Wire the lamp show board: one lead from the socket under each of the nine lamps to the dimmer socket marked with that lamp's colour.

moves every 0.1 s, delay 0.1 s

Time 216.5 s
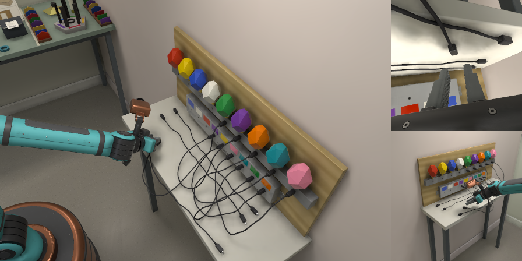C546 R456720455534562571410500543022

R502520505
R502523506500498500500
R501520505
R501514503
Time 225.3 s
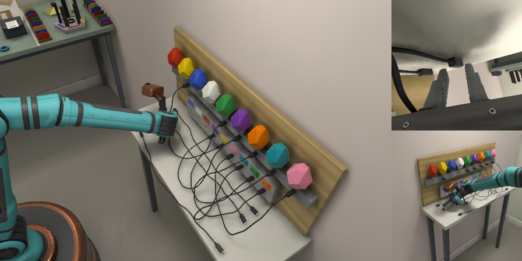C546 R459728497483556581402500480026

R499502500500499500500
hold
R499499499500500500474
hold
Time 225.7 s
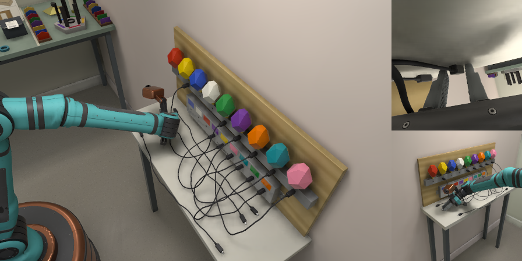C546 R458730497481556581403500477026

hold
hold
R500498499
R500493499
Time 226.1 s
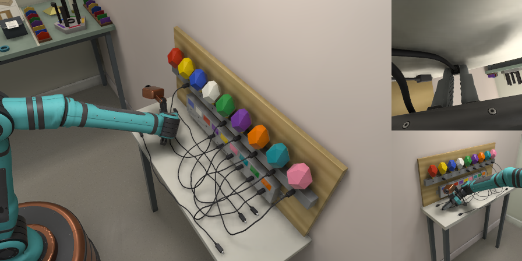C546 R458730497481556581403500477011

R500486498
R499472497
R499458496
R499444497
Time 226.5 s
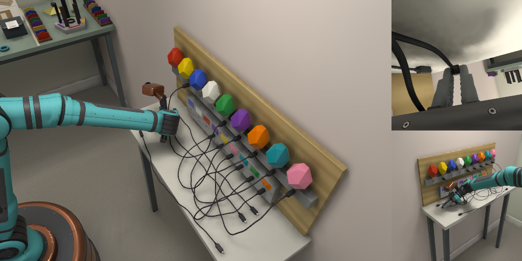C546 R459724496481556581403500477011

R499435498
R499432500
R497432502500501500500
R493438507499502500500
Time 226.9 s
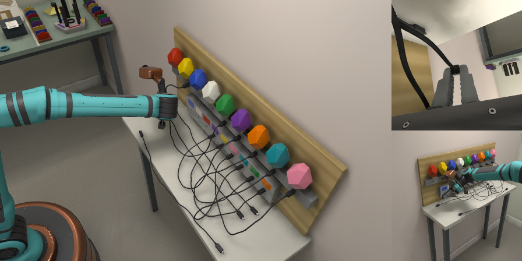C546 R459703496481556580403500477011

R488449515499503500500
R481470526498504499500
R474490536498506499500
R468505545498507499500
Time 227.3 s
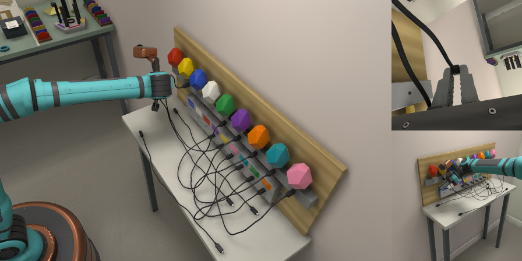C546 R454688502484558580402500481011

R465510550498507499500
R463508552498507500500
R462504553498507500500
R462498554498507499500
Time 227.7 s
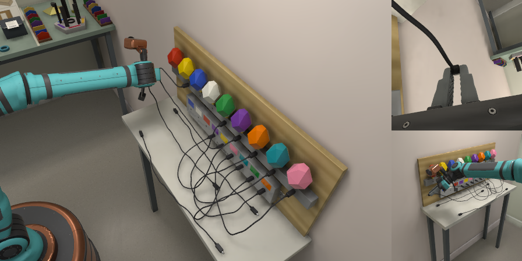C546 R442691520491560579401499490011

R462494554499507499500
R462491554500507499500
R462490554500507500500
R462489554500506500500
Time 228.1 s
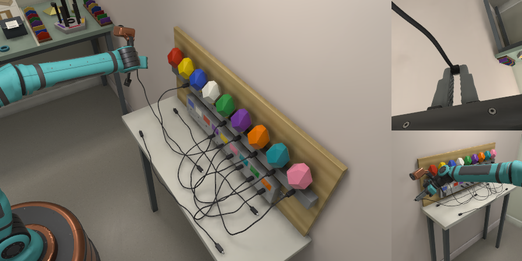C546 R429690539499562578400500498011

R463489554501506500500
R463489554502506500500
R462489554502507500500
R462490554502507500500
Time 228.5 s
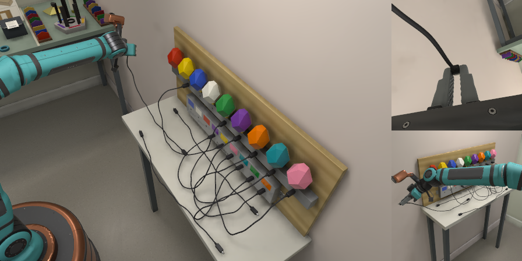C546 R416687558505562578400500506011

R462491555503506499500
R462493555504506499500
R462494555504506499500
R462496552504505500500
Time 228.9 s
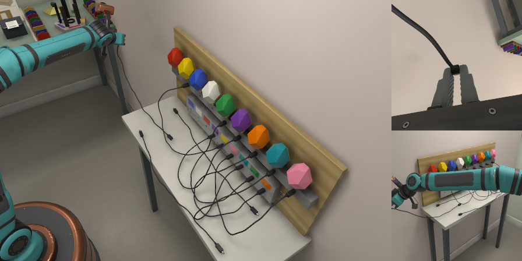C546 R402684578511560579401500514011

R465497547504504500500
R476498529504504500500
R490498507503504501500
R509498479502505502500
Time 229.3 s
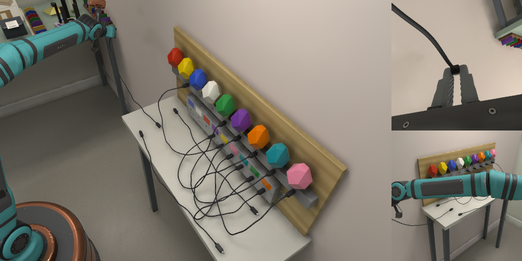C546 R392684592516557581402500520011

R523499458502505503500
R534499447502507504500
R538500444502508505500
R540501444501509505500
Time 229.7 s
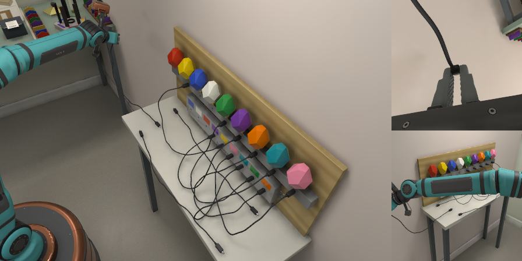C546 R400684579519555581404495526011

R541501444501509505500
R541500444502509505500
R541498444502510505500
R541499444502510505500
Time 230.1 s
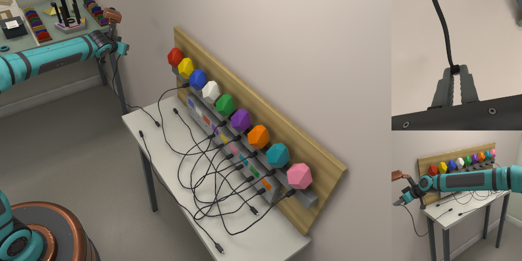C546 R415685560524555580407488536011

R541497444502510505500
R541498444503510505500
R541496444503510505500
R541496444503510505500
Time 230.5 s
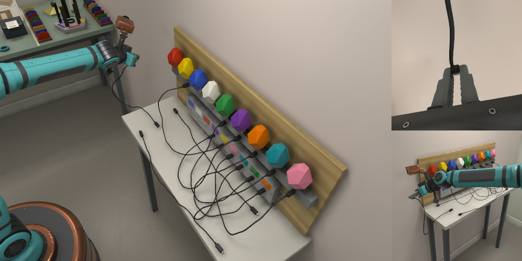C546 R430685541530554579413480546011

R541494444503509505500
R540492444503510505500
R541491445503510505500
R541489445504510505500
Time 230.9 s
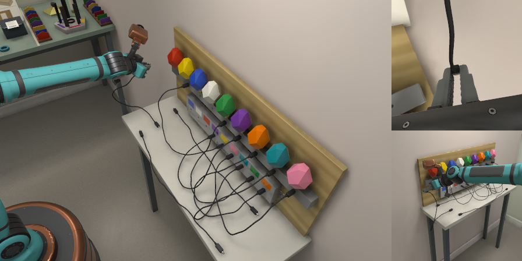C546 R443683524534553578420474553011

R541487445504510504500
R541485445504510504500
R541483446505511504500
R542482447505511504500
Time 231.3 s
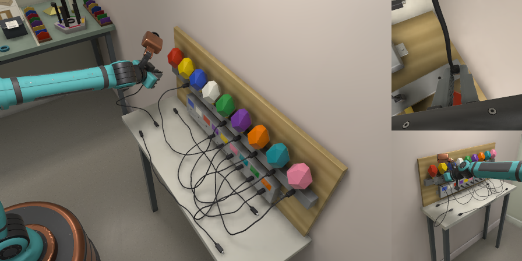C546 R459679504541551575429465562011

R542483447505512504500
R542487448506512503500
R542495450506512503500
R539511456506511502500
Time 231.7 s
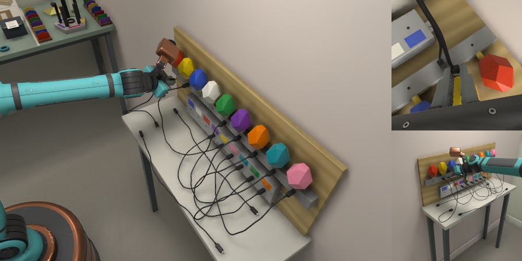C546 R475674486548549573440458568011

R534527463505510502500
R526544473504508502500
R518555482503506501500
R512562490502504501500
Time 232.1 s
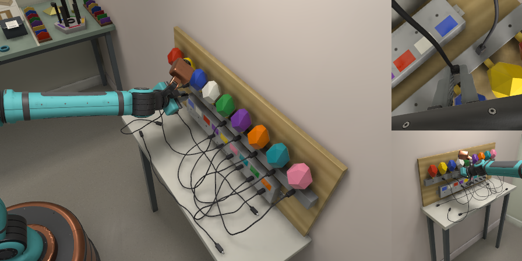C546 R486684474555546570449452571011

R507561495501503500500
R503543498
R500522499500501500500
hold
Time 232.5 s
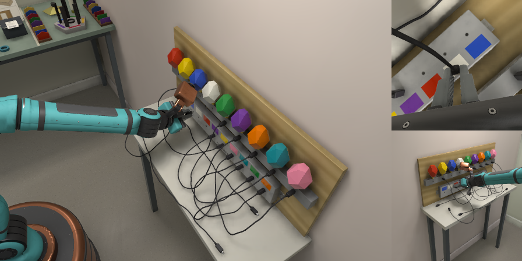C546 R489703472557545569452451572011

hold
hold
R502514502
R505528504
R507530505
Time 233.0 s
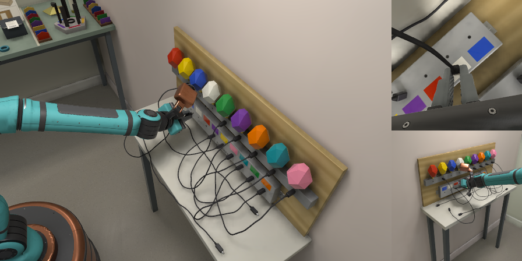C546 R489705472557545569452451572011

R507520505
hold
R501501501
hold
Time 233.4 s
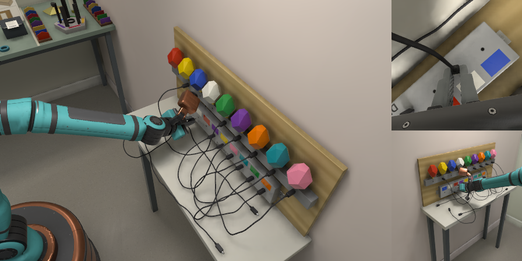C546 R492713474557545569452450572011

hold
R503500502
R505500504
R507500505
R507499505
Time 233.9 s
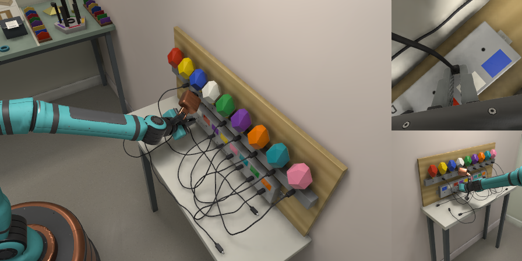C546 R493714475557545569452450572011

R507498504
R508498504
R510499506501501499500
R512500508
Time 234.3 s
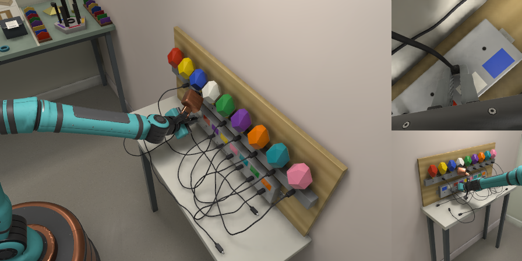C546 R495714476557545569452450572011

R511500507501502498500
hold
hold
hold
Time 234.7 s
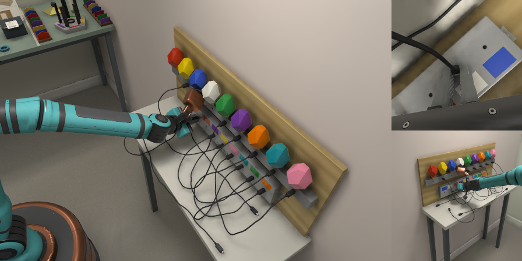C546 R496714477557545569452450572011

hold
R504500502501501499500
R501499500
R500499499
R500499500500500500511
hold
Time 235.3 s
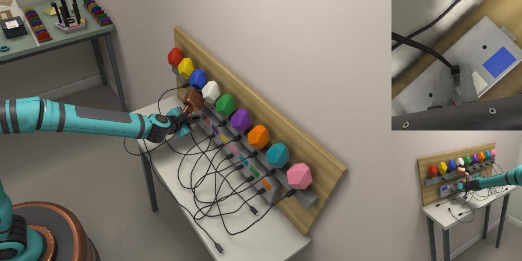C546 R496714477557544569452450572011

hold
hold
R498497498
R496496495
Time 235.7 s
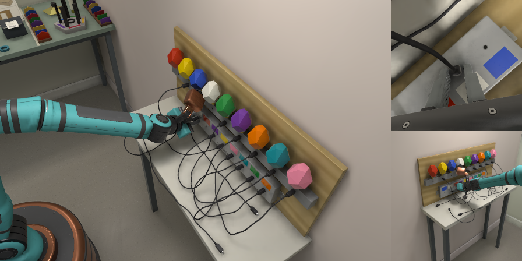C546 R496714477557545569452450572022

R493492491
R488484486500501499500
R485474483499501499500
R485460485497502499500
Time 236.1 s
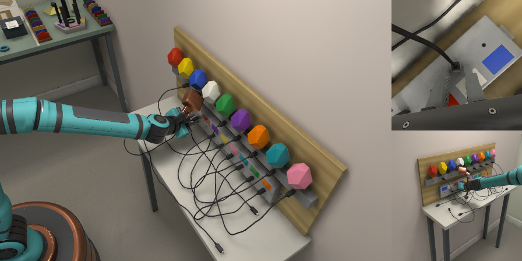C546 R495712475558545569452450572022

R488450489495503499500
R491441495494504499500
R491439498493505499500
R486444501491504501500
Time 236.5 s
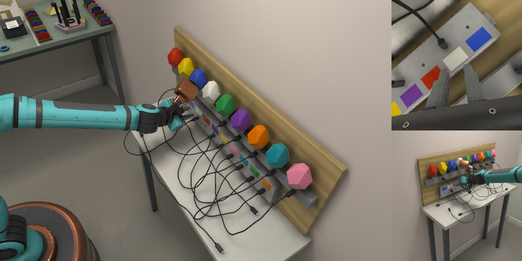C546 R490697471560547565454454576022

R479454503490504503500
R467473507488504505500
R457490511486505506500
R449502518485506506500
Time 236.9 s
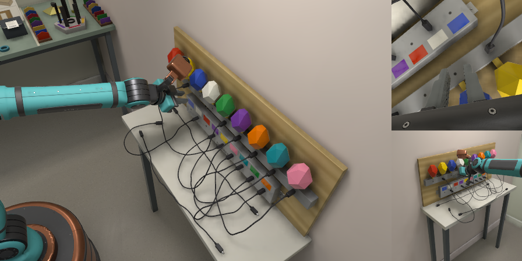C546 R484681472561556556459462583022

R446509522485508505500
R447513524485511503500
R451516524485513500500
R460526520486513496500
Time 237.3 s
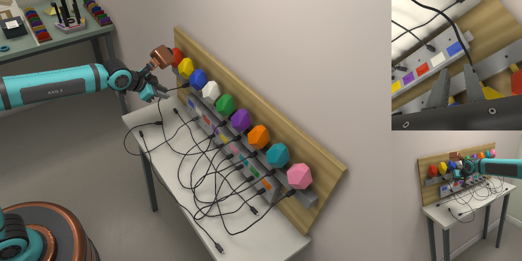C546 R466683479562568539468476592022

R470537515488513493500
R482550509491511491500
R490557505493509491500
R495559502494506492500
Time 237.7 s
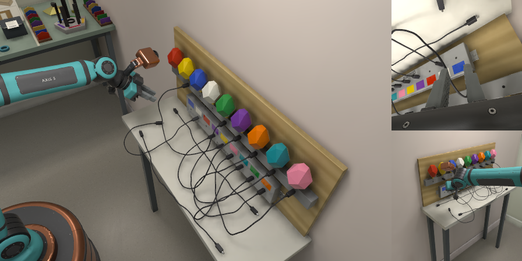C546 R454695485571568518482492598022

R498556500495505494500
R499545500497503496500
R499531499498502497500
R498517499
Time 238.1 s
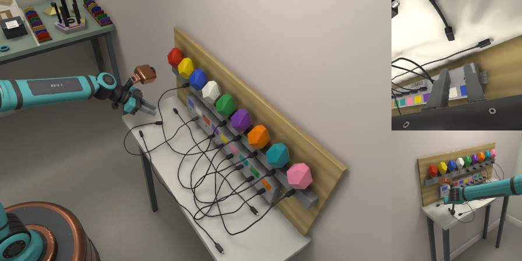C546 R453713486577563510488499599022

hold
hold
hold
R502505499
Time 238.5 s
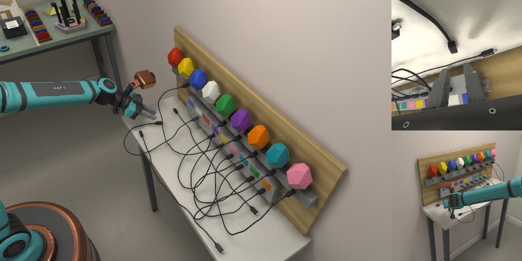C546 R453720486578562508489500599022

R504512499
R506521499
R506525500
R504522500
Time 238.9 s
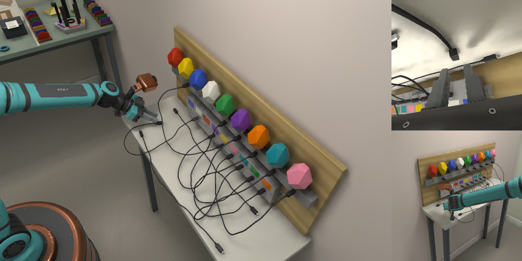C546 R454725486578562508489500599022

R502514499500501500500
R500506499
hold
hold
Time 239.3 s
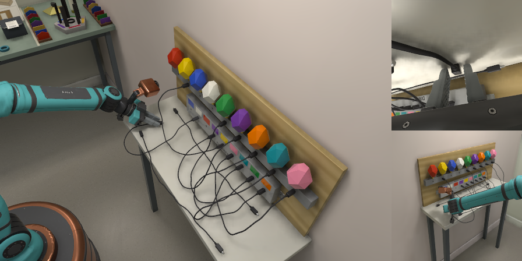C546 R455730486578562508490500599022

hold
R499499499500500500478
hold
hold
hold
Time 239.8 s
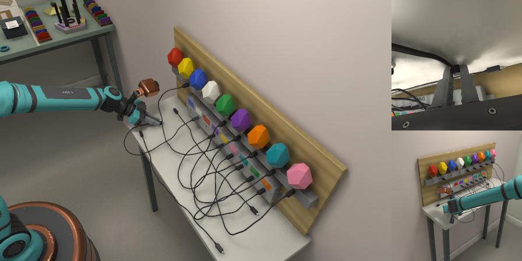C546 R455730486578562508490500599011

R499496499
R499491498
R498479498
R497464498
R496450499
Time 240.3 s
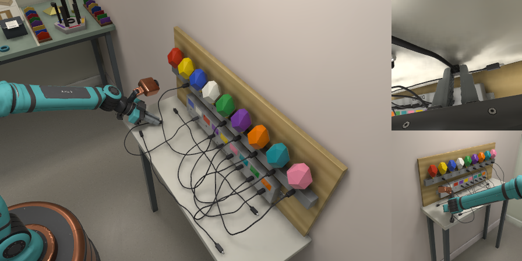C546 R455728486578562508490501599011

R497439500
R498434499501499500500
R500431499501498500500
R504433496500496500500
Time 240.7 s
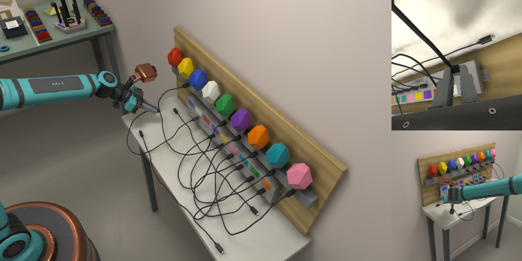C546 R454709486578562508490500599011

R511438492500493500500
R521449484500490501500
R533462476500487502500
R542475470500486502500
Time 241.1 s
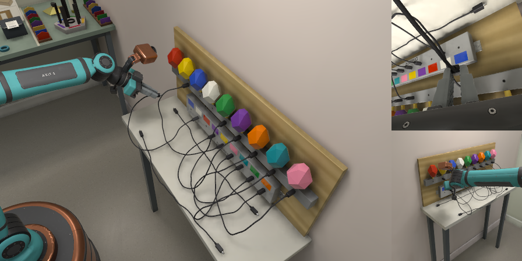C546 R458688484577563513482500598011

R549485465500485502500
R551491463500485501500
R553495461500485500500
R552499461500485498500
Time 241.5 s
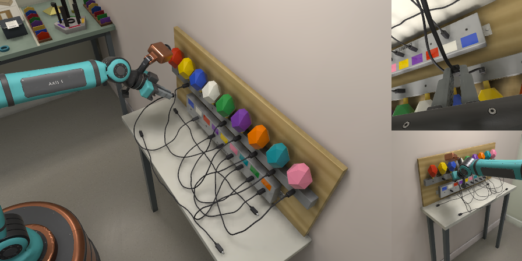C546 R474682473571565526465500594011

R552501460501486497500
R550502463501488496500
R547502468501490497500
R538501477501493497500
